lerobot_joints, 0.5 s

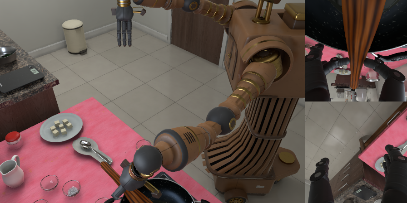R joints 110 -22 7 8 -115 -65, 667 31 363, 0 0 -100, 0 100 0, 126, tips 0 -75 145, 23 74 147, 0 74 147, -23 74 147. L joints 67 51 33 44 -101 -163, 609 697 143, 35 -25 -90, 58 81 1, 29, tips 0 25 130, 23 -79 145, 0 -21 130, -23 -78 145. Torso joints 606. Camera 486 1209 921, 4 -78 -63, -100 -4 -1
{"right_j1.pos": 109.6, "right_j2.pos": -22.5, "right_j3.pos": 7.3, "right_j4.pos": 8.2, "right_j5.pos": -115.3, "right_j6.pos": -65.2, "right_grip.pos": 100, "right_thumb_x.pos": 0.0, "right_thumb_y.pos": -75.3, "right_thumb_z.pos": 145.1, "right_index_x.pos": 23.0, "right_index_y.pos": 73.6, "right_index_z.pos": 146.7, "right_middle_x.pos": 0.0, "right_middle_y.pos": 73.6, "right_middle_z.pos": 146.7, "right_ring_x.pos": -23.0, "right_ring_y.pos": 73.6, "right_ring_z.pos": 146.7, "left_j1.pos": 67.2, "left_j2.pos": 51.4, "left_j3.pos": 33.0, "left_j4.pos": 44.0, "left_j5.pos": -100.6, "left_j6.pos": -162.7, "left_grip.pos": 23, "left_thumb_x.pos": 0.0, "left_thumb_y.pos": 25.5, "left_thumb_z.pos": 129.6, "left_index_x.pos": 23.0, "left_index_y.pos": -79.5, "left_index_z.pos": 144.8, "left_middle_x.pos": 0.0, "left_middle_y.pos": -21.4, "left_middle_z.pos": 130.4, "left_ring_x.pos": -23.0, "left_ring_y.pos": -77.9, "left_ring_z.pos": 145.2, "t1.pos": 605.8}

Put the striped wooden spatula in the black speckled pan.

{"right_j1.pos": 110.5, "right_j2.pos": -22.5, "right_j3.pos": 5.6, "right_j4.pos": 8.5, "right_j5.pos": -114.5, "right_j6.pos": -65.3, "right_grip.pos": 100, "right_thumb_x.pos": 0.0, "right_thumb_y.pos": -75.3, "right_thumb_z.pos": 145.1, "right_index_x.pos": 23.0, "right_index_y.pos": 73.6, "right_index_z.pos": 146.8, "right_middle_x.pos": 0.0, "right_middle_y.pos": 73.6, "right_middle_z.pos": 146.8, "right_ring_x.pos": -23.0, "right_ring_y.pos": 73.6, "right_ring_z.pos": 146.8, "left_j1.pos": 66.8, "left_j2.pos": 51.7, "left_j3.pos": 33.6, "left_j4.pos": 44.3, "left_j5.pos": -100.8, "left_j6.pos": -162.5, "left_grip.pos": 37, "left_thumb_x.pos": 0.0, "left_thumb_y.pos": 35.6, "left_thumb_z.pos": 130.6, "left_index_x.pos": 23.0, "left_index_y.pos": -88.5, "left_index_z.pos": 139.8, "left_middle_x.pos": 0.0, "left_middle_y.pos": -32.3, "left_middle_z.pos": 131.6, "left_ring_x.pos": -23.0, "left_ring_y.pos": -86.9, "left_ring_z.pos": 140.2, "t1.pos": 605.8}
